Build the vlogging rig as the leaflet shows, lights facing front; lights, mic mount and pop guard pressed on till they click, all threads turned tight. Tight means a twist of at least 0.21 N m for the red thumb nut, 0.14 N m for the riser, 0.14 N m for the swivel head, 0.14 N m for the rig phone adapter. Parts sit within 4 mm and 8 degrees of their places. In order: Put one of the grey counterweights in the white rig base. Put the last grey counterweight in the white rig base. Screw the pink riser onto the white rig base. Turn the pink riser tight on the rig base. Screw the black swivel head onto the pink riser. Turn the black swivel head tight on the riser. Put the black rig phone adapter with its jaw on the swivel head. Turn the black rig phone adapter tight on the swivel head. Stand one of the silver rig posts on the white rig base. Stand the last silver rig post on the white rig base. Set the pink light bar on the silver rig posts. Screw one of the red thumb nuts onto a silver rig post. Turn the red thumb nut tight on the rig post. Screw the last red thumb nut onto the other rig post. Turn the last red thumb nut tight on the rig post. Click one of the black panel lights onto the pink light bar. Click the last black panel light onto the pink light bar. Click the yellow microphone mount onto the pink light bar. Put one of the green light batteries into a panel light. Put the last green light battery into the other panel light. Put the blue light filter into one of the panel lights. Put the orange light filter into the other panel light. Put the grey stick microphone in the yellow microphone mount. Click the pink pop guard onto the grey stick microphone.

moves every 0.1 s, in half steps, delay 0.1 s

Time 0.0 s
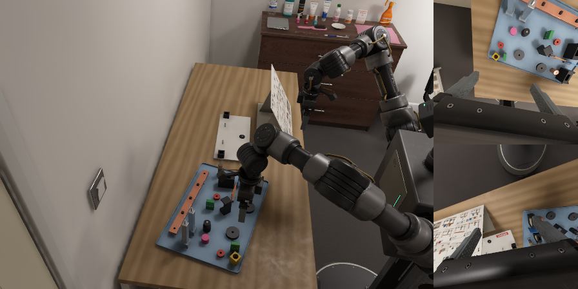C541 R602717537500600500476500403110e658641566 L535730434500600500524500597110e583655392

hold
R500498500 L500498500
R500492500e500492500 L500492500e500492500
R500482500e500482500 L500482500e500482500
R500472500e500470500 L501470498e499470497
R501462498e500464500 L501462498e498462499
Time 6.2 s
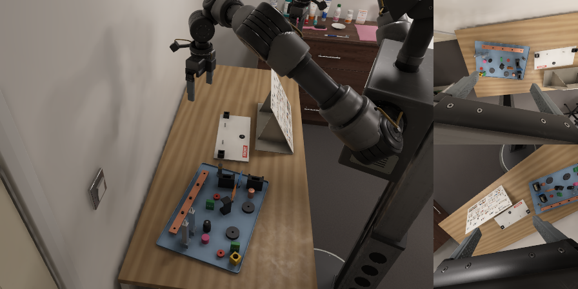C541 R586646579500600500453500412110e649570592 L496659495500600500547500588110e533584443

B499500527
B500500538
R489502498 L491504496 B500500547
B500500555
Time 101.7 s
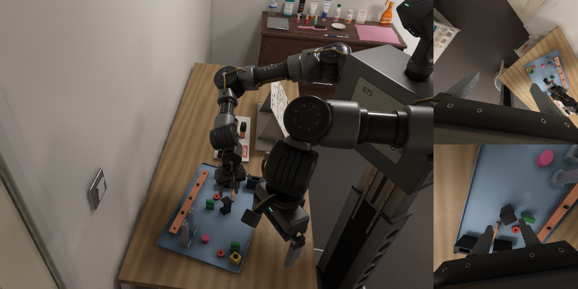C541 R525768479500600500407500464054e523674534 L536658354500600500455500589110e599584354

R501518496500474500500
R501516498
R500512500
R500508500
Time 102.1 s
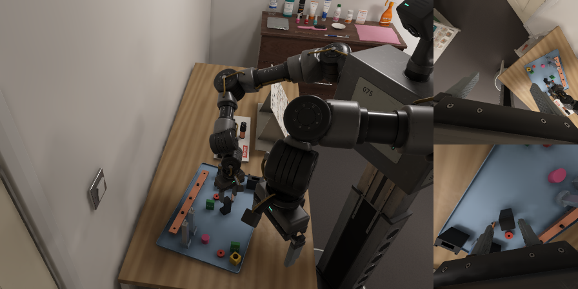C541 R525772478500600500417500444054e523676532 L536658355500600500455500589110e599584354

hold
hold
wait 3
R499500502
hold
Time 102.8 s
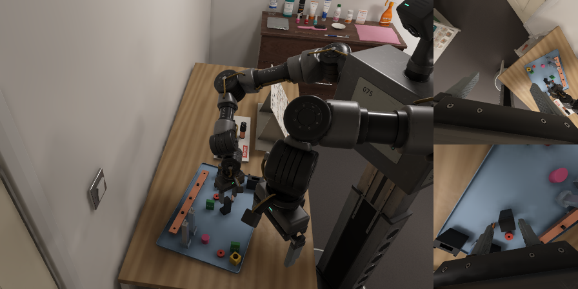C541 R525773478500600500417500445054e523676532 L536658354500600500455500589110e599584354

hold
hold
R496518502
R493538503500502500500
R496556502
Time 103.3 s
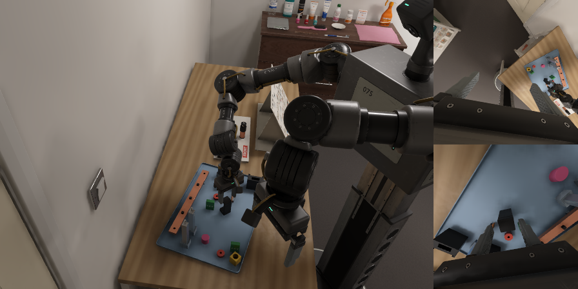C541 R524775478500600500417500445054e523677532 L536658354500600500455500589110e599584354

R497562501
R500566500
R500562500
R502546501
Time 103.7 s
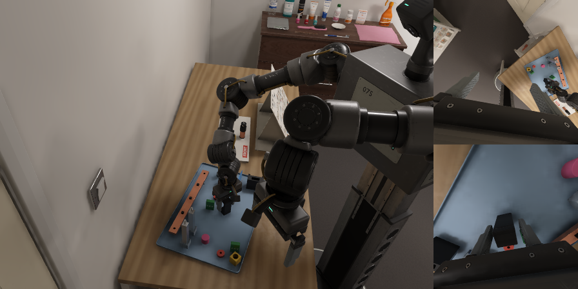C541 R524787478500600500416500445054e526683530 L536658355500600500455500589110e600584354

R502530501
R502514501
R500506500
hold
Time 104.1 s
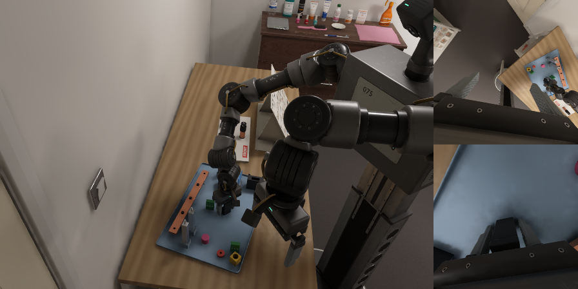C541 R524793479500600500416500445054e528687528 L536658355500600500455500589110e599584354

R500500500500500500470
hold
hold
hold
hold
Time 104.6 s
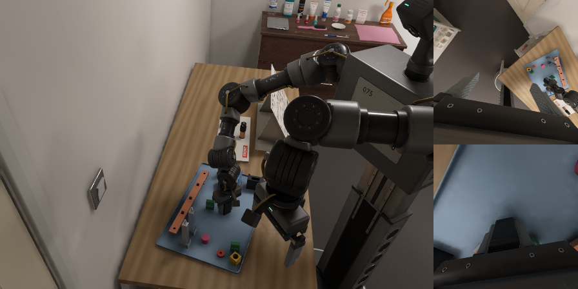C541 R524793479500600500416500445036e528687528 L536658354500600500455500589110e599584354

hold
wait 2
R500474500
R500448500
R499412504498504499500
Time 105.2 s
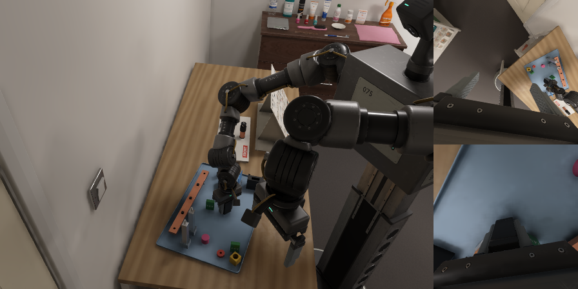C541 R524790478500600500416500445036e527686529 L536658354500600500455500589110e599584354

R505394515499508497500
R509400552501518498500
R520426590501526498500e506446593
R526450617500528500500e523450614
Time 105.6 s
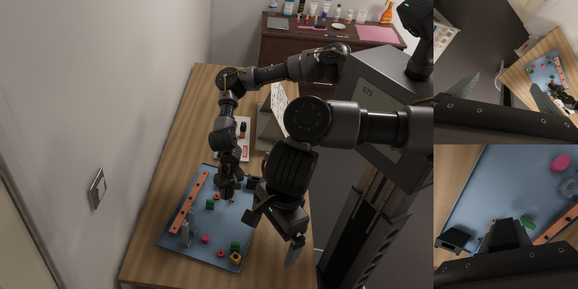C541 R525772485500600500412500452036e524676537 L536658354500600500455500589110e599584354

R528460629500526500500
R530470630501524498500
R530474630501520498500
R527478626500518500500
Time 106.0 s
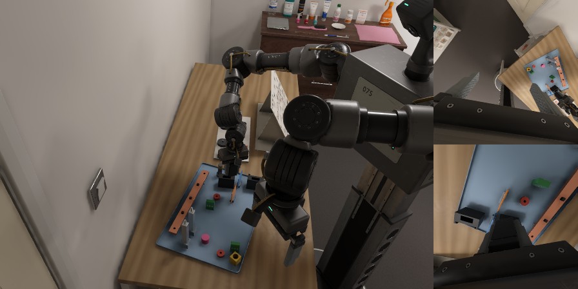C541 R530764509500600500405500468036e531667560 L536658355500600500455500589110e599584354

R528480629500518500500
R528482629500518500500
R530484630500518500500
R530486630500518500500
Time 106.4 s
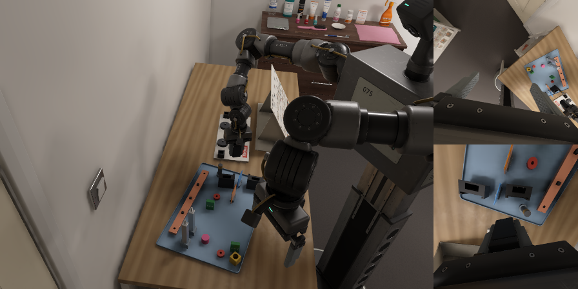C541 R536760534500600500402500480036e545656581 L536658354500600500455500589110e599584354

R529488631500518500500
R528490629500518500500
R528492629500518500500
R527494630500518500500
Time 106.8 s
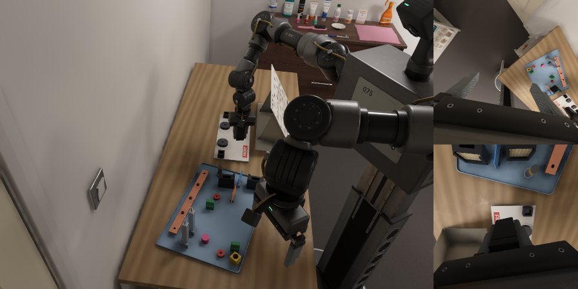C541 R541758560500600500400500492036e560643594 L536658355500600500455500589110e599584354

R527498630500520500500
R528502629500524500500e545464520
R526506620500526500500
R521516595500526500500
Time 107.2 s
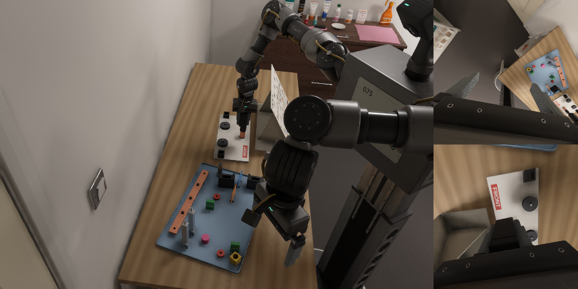C541 R546758585500600500400500507036e570634600 L536658355500600500455500589110e599584354

R515524565500524500500
R507528536502516501500
R506524520
R503516509
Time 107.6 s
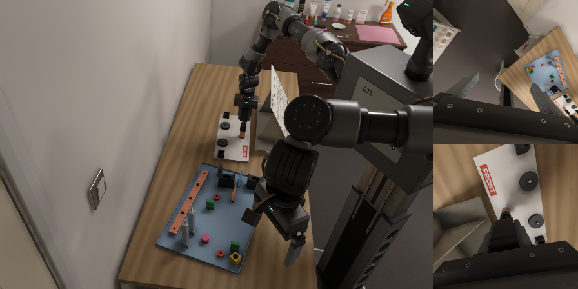C541 R549763597500600500402500520036e571634600 L536658355500600500455500589110e599584354

R502508504500500500500
R500504500
hold
hold
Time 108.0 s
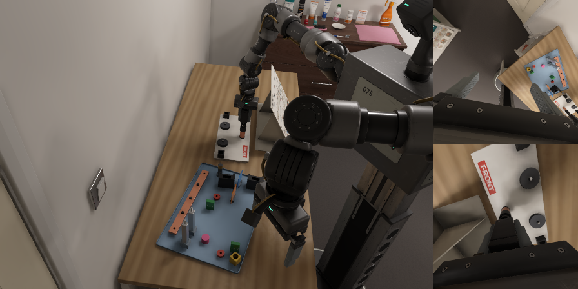C541 R549765598500600500402500520036e570635600 L536658355500600500455500589110e599584354

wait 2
R502504501500502500500
R502506501
R503508499
R501508498
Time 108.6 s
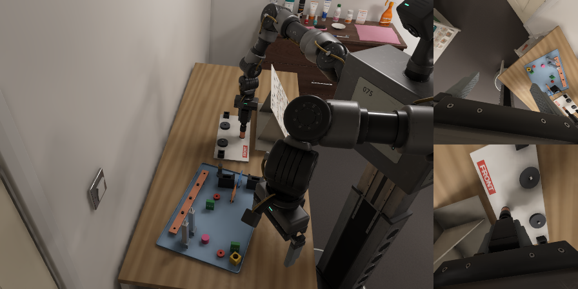C541 R549765598500600500402500521036e569636599 L536658355500600500455500589110e599584354

R501508498
R502506501
hold
R501498498
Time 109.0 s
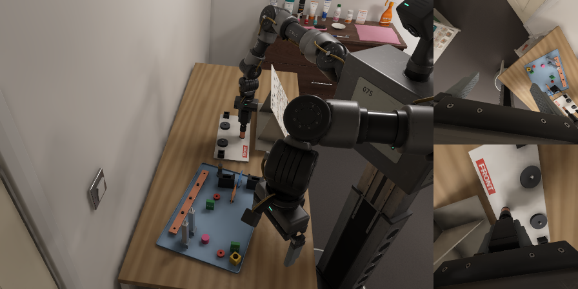C541 R549767598500600500402500521036e569637599 L536658355500600500455500589110e599584354

hold
hold
hold
hold
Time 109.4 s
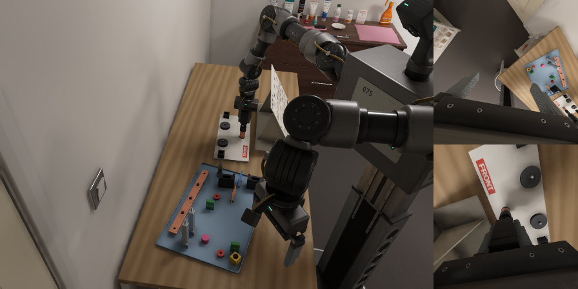C541 R549767598500600500402500521036e569637599 L536658355500600500455500589110e599584354

hold
R501498498500546500500
R501498498500592500500
R502500497500620500500
R502500497500622500500
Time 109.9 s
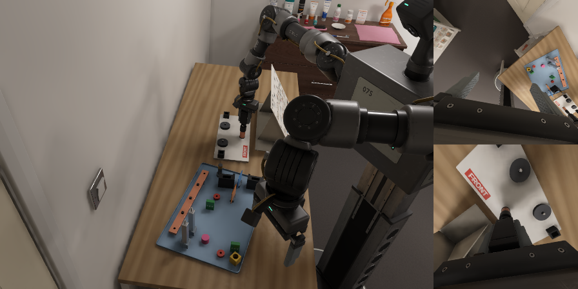C541 R550767598500600500417500556036e569637599 L536658355500600500455500589110e599584354

R502500497500622500500
R502500497498622499500
R501498496500624500500
R501498496500624500500
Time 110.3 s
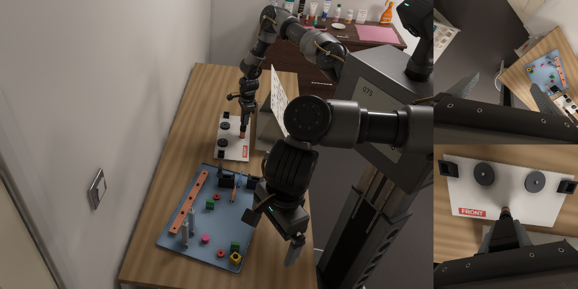C541 R550767598500600500486500599036e569637599 L536658355500600500455500589110e599584354

R501498496500624500500e508502503 Le500500500
R501498496498624499500
R499498494500622500500
R499498494500622500500
